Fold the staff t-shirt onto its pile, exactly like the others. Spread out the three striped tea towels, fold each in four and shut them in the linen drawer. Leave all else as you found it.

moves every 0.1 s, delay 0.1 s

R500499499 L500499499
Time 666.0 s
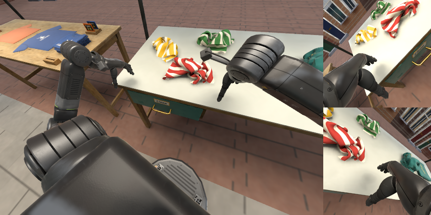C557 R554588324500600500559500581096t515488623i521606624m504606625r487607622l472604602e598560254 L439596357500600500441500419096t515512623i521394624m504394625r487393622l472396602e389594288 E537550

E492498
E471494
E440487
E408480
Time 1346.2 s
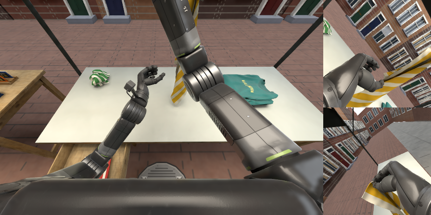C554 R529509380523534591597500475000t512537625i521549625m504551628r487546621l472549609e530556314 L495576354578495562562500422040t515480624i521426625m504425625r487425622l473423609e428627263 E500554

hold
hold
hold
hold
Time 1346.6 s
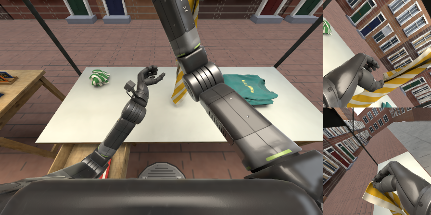C554 R529509380523534591597500475000t512537625i521549625m504551628r487546621l472549609e530556314 L495576354578495562562500422040t515480624i521426625m504425625r487425622l473423609e428627263 E500554

hold
hold
hold
hold
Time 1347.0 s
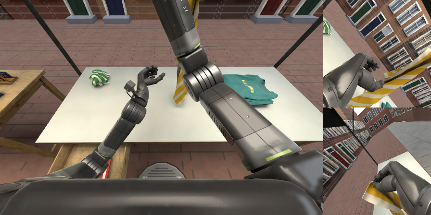C554 R529509380523534591597500475000t512537625i521549625m504551628r487546621l472549609e530556314 L495576354578495562562500422040t515480624i521426625m504425625r487425622l473423609e428627263 E500554

hold
hold
hold
hold
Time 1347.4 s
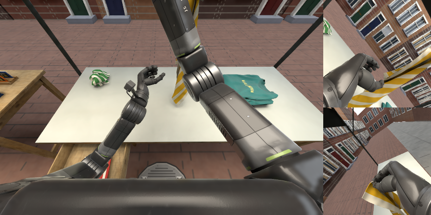C554 R529509380523534591597500475000t512537625i521549625m504551628r487546621l472549609e530556314 L495576354578495562562500422040t515480624i521426625m504425625r487425622l473423609e428627263 E500554

hold
hold
hold
hold
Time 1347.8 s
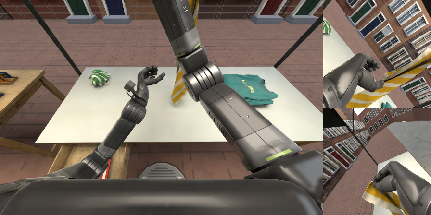C554 R529509380523534591597500475000t512537625i521549625m504551628r487546621l472549609e530556314 L495576354578495562562500422040t515480624i521426625m504425625r487425622l473423609e428627263 E500554

hold
hold
hold
hold
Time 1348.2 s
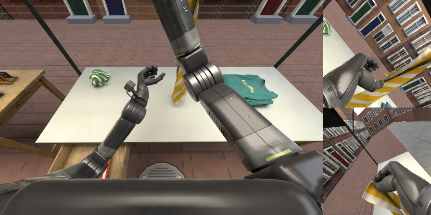C554 R529509380523534591597500475000t512537625i521549625m504551628r487546621l472549609e530556314 L495576354578495562562500422040t515480624i521426625m504425625r487425622l473423609e428627263 E500554

hold
hold
hold
hold
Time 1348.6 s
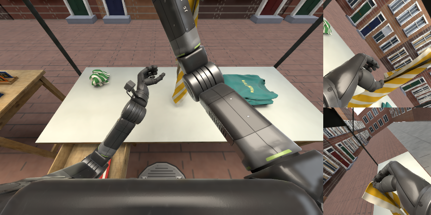C554 R529509380523534591597500475000t512537625i521549625m504551628r487546621l472549609e530556314 L495576354578495562562500422040t515480624i521426625m504425625r487425622l473423609e428627263 E500554

hold
hold
hold
hold
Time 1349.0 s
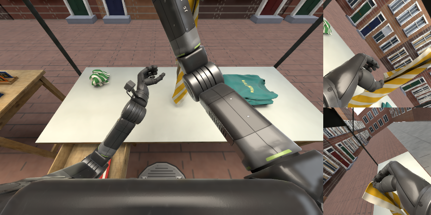C554 R529509380523534591597500475000t512537625i521549625m504551628r487546621l472549609e530556314 L495576354578495562562500422040t515480624i521426625m504425625r487425622l473423609e428627263 E500554

hold
hold
hold
hold
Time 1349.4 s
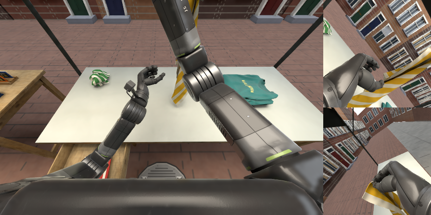C554 R529509380523534591597500475000t512537625i521549625m504551628r487546621l472549609e530556314 L495576354578495562562500422040t515480624i521426625m504425625r487425622l473423609e428627263 E500554

hold
hold
hold
hold
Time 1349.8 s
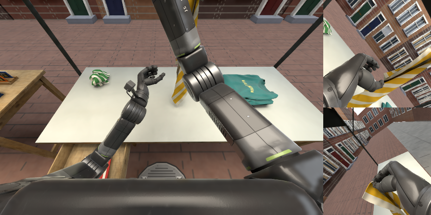C554 R529509380523534591597500475000t512537625i521549625m504551628r487546621l472549609e530556314 L495576354578495562562500422040t515480624i521426625m504425625r487425622l473423609e428627263 E500554

hold
hold
hold
hold
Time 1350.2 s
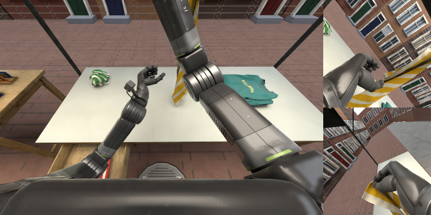C554 R529509380523534591597500475000t512537625i521549625m504551628r487546621l472549609e530556314 L495576354578495562562500422040t515480624i521426625m504425625r487425622l473423609e428627263 E500554

hold
L506499504
L511500510e506497512
L516500515500499500500e506494519
L518501518501498500500e511494519
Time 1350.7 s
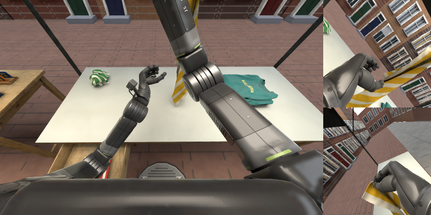C554 R529509380523534591597500475000t512537625i521549625m504551628r487546621l472549609e530556315 L497576356578495562562500422040t515480624i521426625m504425625r487425622l473423609e429626265 E500554

L520500520
L520500520500499499500
L520500519
L519501519500499500500
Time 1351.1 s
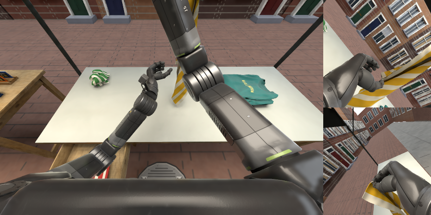C554 R529509380523534591597500475000t512537625i521549625m504551628r487546621l472549609e530556314 L505576365577494564564500423040t515480624i521426625m504425625r487425622l473423609e436624272 E500554

L516501516501499500500
L511500511
L506499505500499500500
hold
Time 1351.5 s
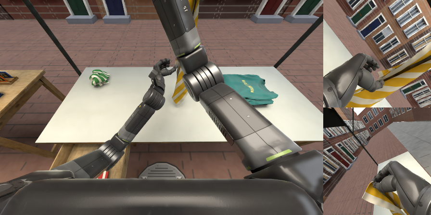C554 R529509380523534591597500475000t512537625i521549625m504551628r487546621l472549609e529556314 L511577372576493564565500424040t515480624i521426625m504425625r487425622l473423609e443622276 E500554

hold
hold
hold
hold
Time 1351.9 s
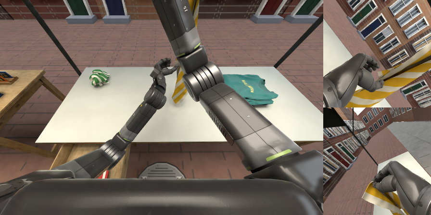C554 R529509380523534591597500475000t512537625i521549625m504551628r487546621l472549609e529556314 L512577372576493565565500424040t515480624i521426625m504425625r487425622l473423609e444622276 E500554

hold
hold
hold
L502499500e498498503
L504499502
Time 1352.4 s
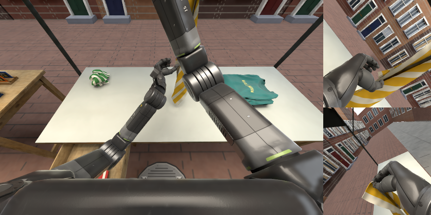C554 R529509380523534591597500475000t512537625i521549625m504551628r487546621l472549609e529556314 L512577372576493565565500424040t515480624i521426625m504425625r487425622l473423609e444622276 E500554

L506499504
L508498505
L508498506
L508497505
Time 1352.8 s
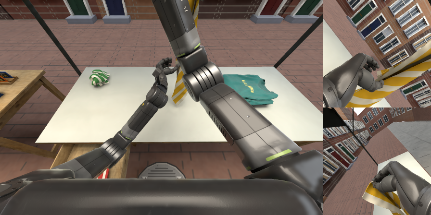C554 R529509380523534591597500475000t512537625i521549625m504551628r487546621l472549609e530556314 L514577374576493565565500424040t515480624i521426625m504425625r487425622l473423609e446621278 E500554

L507498504
L505498503
hold
hold
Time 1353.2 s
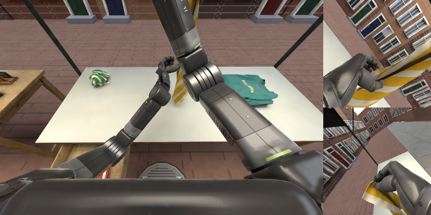C554 R529509380523534591597500475000t512537625i521549625m504551628r487546621l472549609e529556314 L517577377576493565565500424040t515480624i521426625m504425625r487425622l473423609e449620280 E500554

hold
Lt500496500i500505500m500504500r500505500l500506500
hold
Li500505500m500504500r500505500l500506500
Lt500497500i500505500m500504500r500505500l500505500
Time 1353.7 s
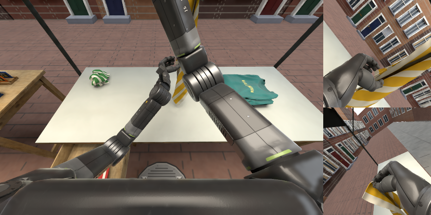C554 R529509380523534591597500475000t512537625i521549625m504551628r487546621l472549609e529556314 L517577377576493565565500424034t515478624i521429625m504428625r488429622l473428609e449620279 E500554

Lt500497500i500505500m500504500r500505500l500505500
Li500505500m500504500r500505500l500505500
Lt500497500i500505500m500504500r500505500l500505500
Lt500497500i500505500m500504500r500505500l500505500
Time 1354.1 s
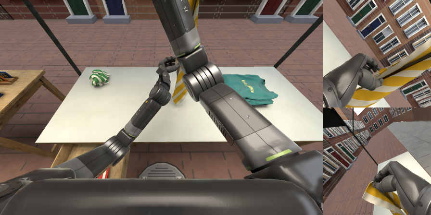C554 R529509380523534591597500475000t512537625i521549625m504551628r487546621l472549609e529556314 L517577377576493565565500424025t515474624i521436625m504434625r488435622l473434609e449620279 E500554

Lt500497500i500505500m500504500r500505500l500505500
Lt500496500i500505500m500504500r500505500l500505500
Lt500496500i500505500m500504500r500505500l500505500
Lt500496500i500505500m500505500r500505500l500505500
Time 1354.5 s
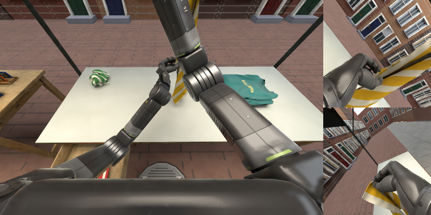C554 R529509380523534591597500475000t512537625i521549625m504551628r487546621l472549609e529556314 L517577377576493565565500424015t515470624i521442626m504439625r487442622l473441609e449620279 E500554

Lt500496500i500506500m500505500r500506500l500505500
Lt500496500i500505500m500505500r500505500l500504500
Lt500496500m500505500
Lt500496500i500503499m500505500r500502500
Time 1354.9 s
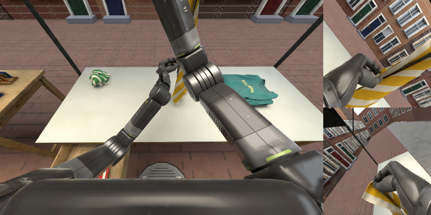C554 R529509380523534591597500475000t512537625i521549625m504551628r487546621l472549609e529556314 L517577377576493565565500424005t515466624i521448626m504444625r487448622l472446609e449620279 E500554

Lt500496500i500505499m500505500r500505500l500504500
Lt500496500m500505500
Lt500495500m500505500
Lt500494500
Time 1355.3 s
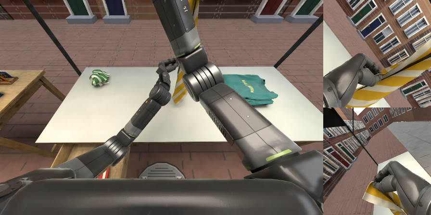C554 R529509380523534591597500475000t512537625i521549625m504551628r487546621l472549609e529556314 L517577377576493565565500424000t515463625i521450626m504450626r487452622l472450609e449620279 E500554

hold
Lt501486495i499508497m500504498
Lt503474489i498515494m500508496
Lt504466483i497520491m501511494
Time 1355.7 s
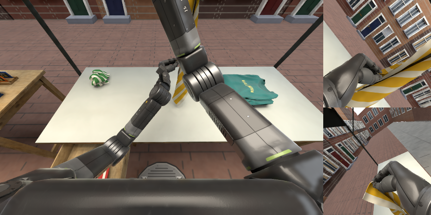C554 R529509380523534591597500475000t512537625i521549625m504551628r487546621l472549609e529556314 L517577377576493565565500424000t515462626i522449626m504452626r487453622l473451609e449620279 E500554

hold
Lm502509495
hold
hold
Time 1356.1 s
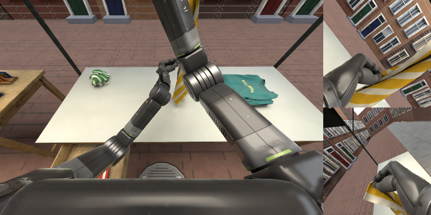C554 R529509380523534591597500475000t512537625i521549625m504551628r487546621l472549609e529556314 L517577377576493565565500424000t514460624i522451625m502453626r487453622l473451609e449620280 E500554

L497498497
L493496494
L489495492
L487494491
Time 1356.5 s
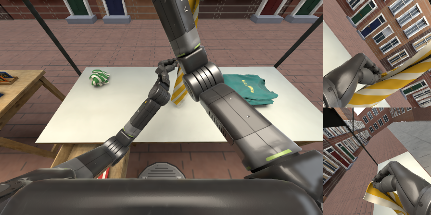C554 R529509380523534591597500475000t512537625i521549625m504551628r487546621l472549609e529556314 L515576376576493565565500424000t514459624i522451625m502453626r487453622l473451609e448620279 E500554

L486494491e485501499
L486493491
L487493491
L487493491
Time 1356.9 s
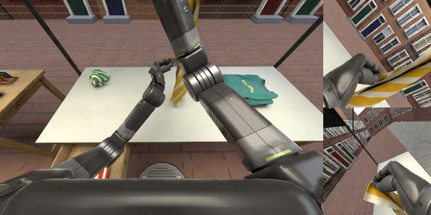C554 R529509380523534591597500475000t512537625i521549625m504551628r487546621l472549609e530556314 L509573372576493565565500424000t514459624i522451625m502453626r487453622l473451609e441621278 E500554

L487493490e480498502
L487493490e475494506
L489494493e480495504
L492495495
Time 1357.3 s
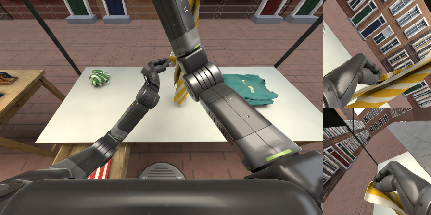C554 R529509380523534591597500475000t512537625i521549625m504551628r487546621l472549609e530556314 L503571369576493565565500424000t514459624i522451625m502453626r487453622l473451609e433620279 E500554

L496497496
Rt505523491i499489495m501491495
Rt505520493i499491496
Rt505523491i498489495
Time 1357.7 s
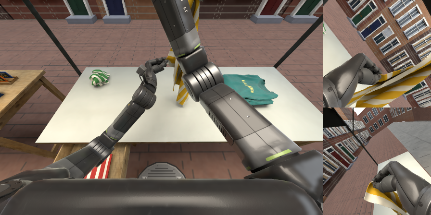C554 R529509380523534591597500475000t512537625i522548625m504551627r487546621l472549609e530557314 L502570368576493565565500424000t514459624i522451625m502453626r487453622l473451609e432620279 E500554

Rt504520493i498491496
hold
Rt505522492i500487495
Rt505525491m501490495
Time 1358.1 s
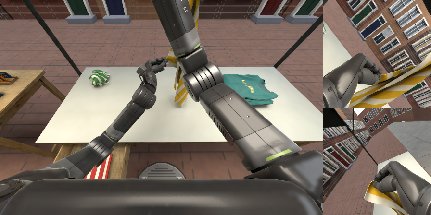C554 R529509380523534591597500475000t512537625i520550626m504551627r487546621l472549609e530557314 L502570368576493565565500424000t514459624i522451625m502453626r487453622l473451609e432620279 E500554

Rt506528489i499485494m501489495
Rt505524491i498488495m501490495
Rt505519493i499490496m501492496
Rm502492496
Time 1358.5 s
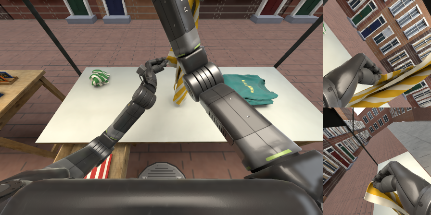C554 R529509380523534591597500475000t512537625i520550625m503551627r487546621l472549609e530557314 L502570368576493565565500424000t514459624i522451625m502453626r487453622l473451609e432620279 E500554

hold
hold
hold
hold
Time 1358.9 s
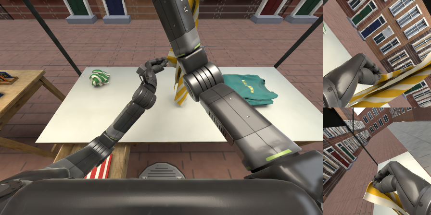C554 R529509380523534591597500475000t513537625i523549625m504551627r487546621l472549609e530557314 L502570368576493565565500424000t514459624i522451625m502453626r487453622l473451609e432620279 E500554

hold
hold
hold
hold
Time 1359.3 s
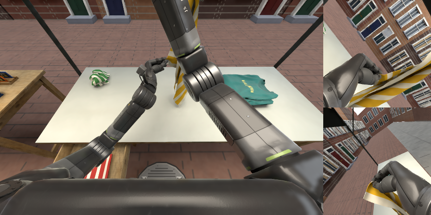C554 R529509380523534591597500475000t513537625i523549625m504551627r487546621l472549609e530557314 L502570368576493565565500424000t514459624i522451625m502453626r487453622l473451609e432620279 E500554

hold
hold
hold
hold
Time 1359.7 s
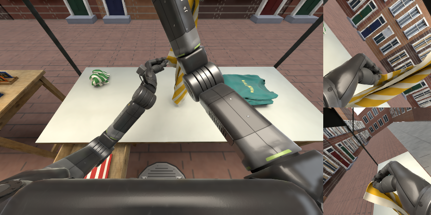C554 R529509380523534591597500475000t513537625i523549625m504551627r487546621l472549609e530557314 L502570368576493565565500424000t514459624i522451625m502453626r487453622l473451609e432620279 E500554

hold
hold
hold
hold
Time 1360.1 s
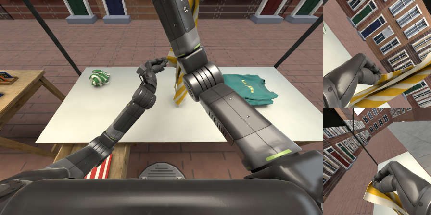C554 R529509380523534591597500475000t513537625i523549625m504551627r487546621l472549609e530557314 L502570368576493565565500424000t514459624i522451625m502453626r487453622l473451609e432620279 E500554

hold
hold
hold
hold
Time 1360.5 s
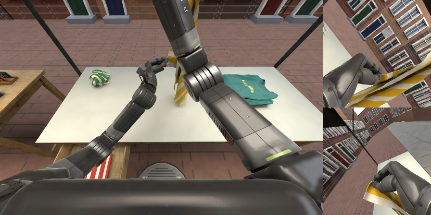C554 R529509380523534591597500475000t513537625i523549625m504551627r487546621l472549609e530557314 L502570368576493565565500424000t514459624i522451625m502453626r487453622l473451609e432620279 E500554

hold
hold
hold
hold
hold
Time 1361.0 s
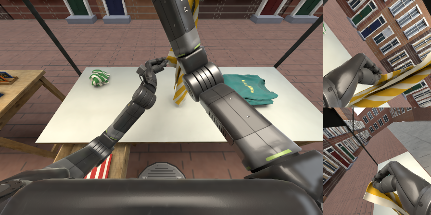C554 R529509380523534591597500475000t513537625i523549625m504551627r487546621l472549609e530557314 L502570368576493565565500424000t514459624i522451625m502453626r487453622l473451609e432620279 E500554

hold
hold
hold
hold
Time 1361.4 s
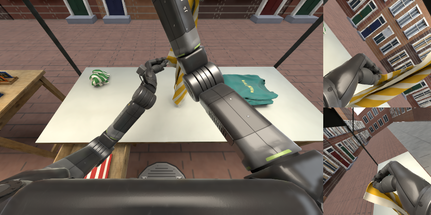C554 R529509380523534591597500475000t513537625i523549625m504551627r487546621l472549609e530557314 L502570368576493565565500424000t514459624i522451625m502453626r487453622l473451609e432620279 E500554

L500499499
R505501498501498500500 L495496498501500503500
R508504496501496500500 L488492497502500507500
R512508494501494501500e516516503 L483487496503499510500
R513510493501493501500e521521502 L480484495504499512500
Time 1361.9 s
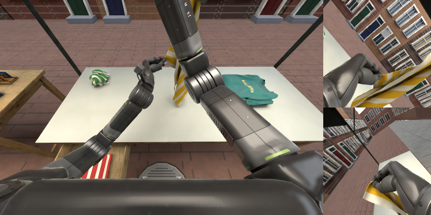C554 R532511379518533592598501480000t513537625i523549625m504551627r487546621l472549609e533561315 L497568367576498565565507425000t514459624i522451625m502453626r487453622l473451609e427618280 E500554

R514512492502492500500t504521493m500491496e523521502 L480482495504499513500
R512513492502492500500t504520494m500492496e522520501 L481481496504499514500
R511514492501492501500e520521499 L482480496504499514500
R509514492501492501500e521520498 L483480496504499513500
